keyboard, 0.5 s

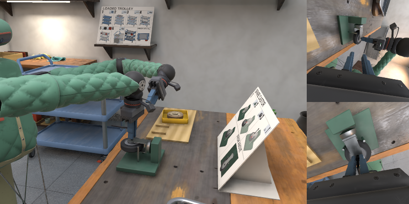R -77 443 940, -4 100 2, -40 0 -92, 12. L -11 373 1121, -38 50 -78, -28 -86 -41, 24. Camera 557, 0 31 95, 100 -1 0

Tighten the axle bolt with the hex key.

R> d1 f6 x12
